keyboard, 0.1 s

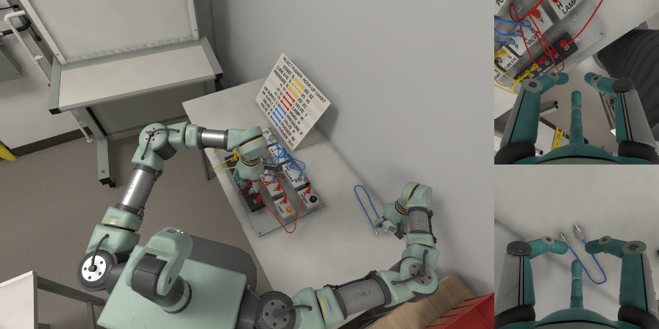R 536 980 399, 0 100 0, -68 0 73, 29, tips 0 -23 132, 20 11 132, -19 11 133. L 13 813 484, 0 100 1, 35 0 -94, 29, tips 0 23 147, 20 -11 146, -19 -12 147. Base. Camera 1044, 0 82 57, 100 0 0

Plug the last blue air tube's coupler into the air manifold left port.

R> a1 f15 s1 x1
